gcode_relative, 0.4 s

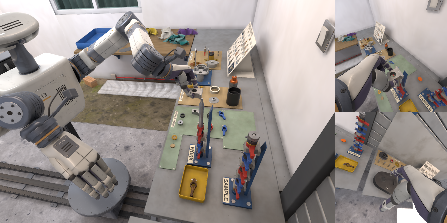R 589 -211 404, 0 0 -100, 100 0 0, 96, tips 15 -12 123, 21 106 124, 4 106 125, -13 107 122, -28 104 102. L 680 203 404, 49 3 -87, 6 -100 0, 15, tips 15 -25 124, 15 -66 125, 7 -45 62, -10 -43 56, -22 -42 51. Camera 906 -331 833, -41 62 -67, 87 48 -9

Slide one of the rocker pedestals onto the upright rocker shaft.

T2 G91 G1 X16.6 Y9.2 Z-6.9 A0.0 B0.0 C0.0 S0.0
